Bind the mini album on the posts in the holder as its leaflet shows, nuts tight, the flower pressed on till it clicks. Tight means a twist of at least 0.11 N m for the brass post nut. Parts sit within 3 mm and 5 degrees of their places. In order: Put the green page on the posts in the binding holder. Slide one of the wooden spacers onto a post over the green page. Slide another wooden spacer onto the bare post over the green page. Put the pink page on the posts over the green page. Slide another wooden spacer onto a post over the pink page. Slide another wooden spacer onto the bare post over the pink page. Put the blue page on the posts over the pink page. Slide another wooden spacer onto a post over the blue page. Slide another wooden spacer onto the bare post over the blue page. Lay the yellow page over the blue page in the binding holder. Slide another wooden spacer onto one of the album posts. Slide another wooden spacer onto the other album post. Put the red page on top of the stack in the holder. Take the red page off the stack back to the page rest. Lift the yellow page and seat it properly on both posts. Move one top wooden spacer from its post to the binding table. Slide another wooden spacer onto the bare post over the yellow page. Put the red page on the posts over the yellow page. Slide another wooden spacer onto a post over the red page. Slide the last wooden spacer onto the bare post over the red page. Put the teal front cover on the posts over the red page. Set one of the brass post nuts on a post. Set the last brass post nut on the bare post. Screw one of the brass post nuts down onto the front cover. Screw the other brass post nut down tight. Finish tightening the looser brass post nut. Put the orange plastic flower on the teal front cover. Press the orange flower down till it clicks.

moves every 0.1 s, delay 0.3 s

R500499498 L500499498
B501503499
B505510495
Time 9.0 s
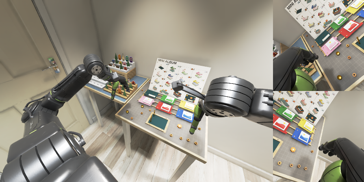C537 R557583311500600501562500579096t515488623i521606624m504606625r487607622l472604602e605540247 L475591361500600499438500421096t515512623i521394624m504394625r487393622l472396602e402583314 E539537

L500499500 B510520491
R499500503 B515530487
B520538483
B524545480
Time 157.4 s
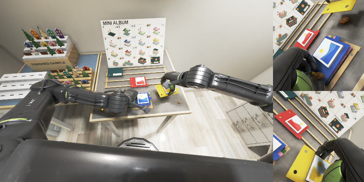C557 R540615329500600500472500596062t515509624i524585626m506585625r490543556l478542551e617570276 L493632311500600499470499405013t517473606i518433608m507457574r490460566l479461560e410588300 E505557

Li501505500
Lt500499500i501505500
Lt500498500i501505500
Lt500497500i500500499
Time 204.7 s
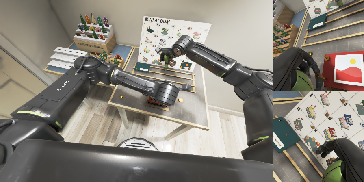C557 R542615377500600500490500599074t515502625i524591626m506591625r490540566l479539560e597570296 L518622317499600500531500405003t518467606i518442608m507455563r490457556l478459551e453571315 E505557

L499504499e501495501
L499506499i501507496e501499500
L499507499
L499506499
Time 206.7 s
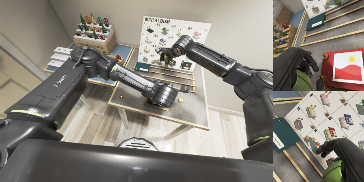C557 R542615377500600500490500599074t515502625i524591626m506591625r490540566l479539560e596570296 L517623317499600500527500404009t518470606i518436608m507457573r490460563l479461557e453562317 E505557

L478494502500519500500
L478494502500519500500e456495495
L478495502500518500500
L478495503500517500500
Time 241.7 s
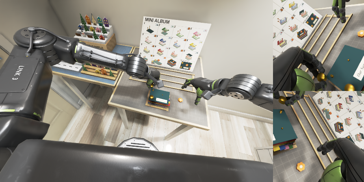C557 R569615320500600500467499594092t515493625i524601626m507600625r490540566l479539559e632558244 L520615332500600500430500428014t515468624i524439625m506440624r490457556l478459551e426548316 E505557

hold
hold
hold
hold
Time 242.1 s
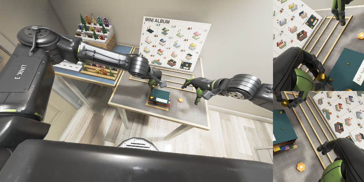C557 R569615320500600501467499594092t515493625i524601626m507600625r490540566l479539559e632558244 L521615332501600500430501428014t515468624i524439625m506440624r490457556l478459551e428547316 E505557

L498499499
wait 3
L500501498
L501504496
L501506495
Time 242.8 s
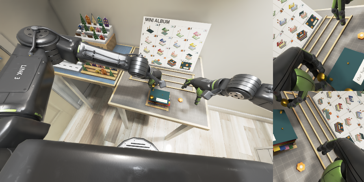C557 R569615320500600501467499594092t515493625i524601626m507600625r490540566l479539559e632558244 L521615332501600500430501428014t515468624i524439625m506440624r490457556l478459551e428547316 E505557

L501506496
L500507497
L499508499
L499507499
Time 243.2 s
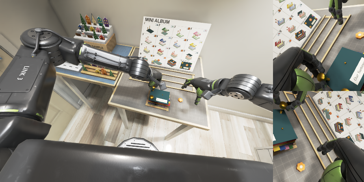C557 R569615320500600501467499594092t515493625i524601626m507600625r490540566l479539559e632558244 L522617331501600500430501428014t515468624i524439625m506440624r490457556l478459551e429549317 E505557

L499505499
L499504499
L499506499
hold
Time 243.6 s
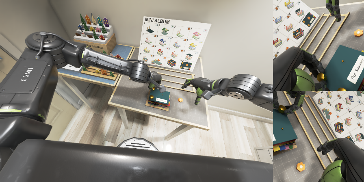C557 R569615320500600501467499594092t515493625i524601626m507600625r490540566l479539559e632558244 L522621331501600500430501428014t515468624i524439625m506440624r490457556l478459551e429551317 E505557

Lt500491498i499507498m500502500l500499500
hold
hold
Rt505503501i500503499m500501500
Rt534523500i501511495m500509499r500499505l500500502
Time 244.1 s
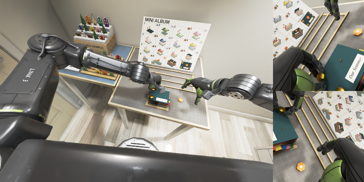C557 R569615320500600501467499594092t515493625i524601626m507600625r490540566l479539559e632558244 L522622331501600500430501428013t515468624i524439625m506441624r490457556l478459551e429553317 E505557

Rt556552487i502529484m499524496r498509534l500499513
Rt550576467i503536475m498537488r493551553l493522540
Rt513582454i502526480m498540479r493596529l482565536
Rt486560463m499523486r495587499l481577512
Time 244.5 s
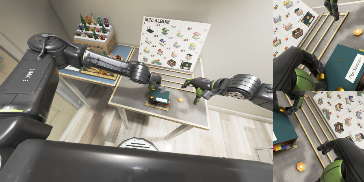C557 R569615320500600501467499594090t527499626i524604624m507603625r490540567l479539560e632558244 L522622331501600500430501428013t514468624i524440625m506440625r490457556l478458551e429553317 E505557

Rt480532480i500506494m499511491r499548482l487558486
Rt489509495i499500501m500501498r500512491l496523486
Rt496494505i493478518m499480513r500494504l499506495
Rt494480512i490445530m499432518r502454517l503480512
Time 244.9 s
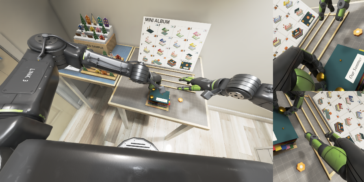C557 R569615320500600501467499594038t570591582i527639601m505648607r483626613l463597602e632558244 L522622331501600500430501428013t514468624i524440625m506440625r490457556l478458551e430553317 E505557

Rt485467512i493420522m501403485r506414495l510442512
Rt473459502i498431506m502422458r507417458l517424482
Rt472464493i500460497m503465457r504454451l514446459
Rt481476494m501493480l510480462
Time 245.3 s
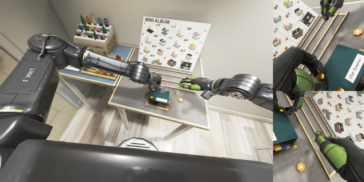C557 R569615320500600501467499594011t556593583i520617618m504621622r483622614l460615593e632558244 L522622331501600500430501428013t514468624i524440625m506440625r490457556l478458551e430553317 E505557

Rt489488498i500499500m501498493r501499492
Rt494497498m500500495r500500494l501500495
R498499499500500501500t498499498i500498499
R495500499501501503500t499499498
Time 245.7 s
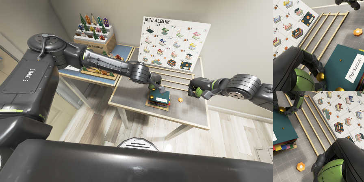C557 R569615320500600501467499594000t530552584i517547624m506544580r490540574l477539569e632558244 L522622331501600500430501428013t514468624i524440625m506440625r490457556l478458551e430553317 E505557

R491500499503504506500t498499498
R487500498505506510500
R484501498506507513500
R482502497506507514500
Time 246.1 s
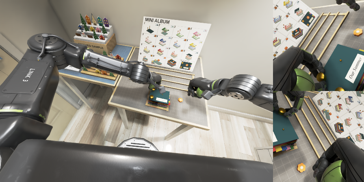C557 R569615320498600501467499594000t523545582i517548624m506544574r490540566l478539560e632558244 L522622331501600500430501428013t514468624i524440625m506440625r490457556l478458551e430553317 E505557

R482502497506507514500
R482501497506508514500
R482501498506508514500
R481502498506507514500
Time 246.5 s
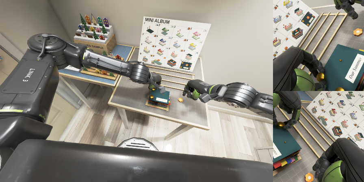C557 R563616320482598509477487596000t521544580i517548624m506544574r490540566l478539560e632559241 L522622331501600500430501428013t514468624i524440625m506440625r490457556l478458551e430553317 E505557

R481502497506507514500
R481501497506508515500
R482502498507508515500
R484502498507508514500
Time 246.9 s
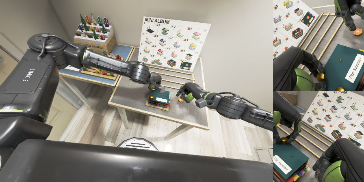C557 R554617319464591520491475597000t521544580i517548624m506544574r490540566l478539560e632562240 L522622331501600500430501428013t514468624i524440625m506440625r490457556l478458551e430553317 E505557

R486502498506507514500
R488502498506507514500e496517502
R489504498505506510500
R488506499
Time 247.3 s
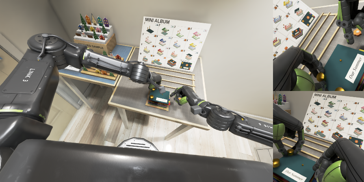C557 R546618318447579533509467594000t521544580i517548624m506544574r490540566l478539560e631570241 L522622331501600500430501428013t514468624i524440625m506440625r490457556l478458551e430553317 E505557

R490508500
R495508499500500500500
R499506499
R499505499 Lt501492498i498507498m501502499
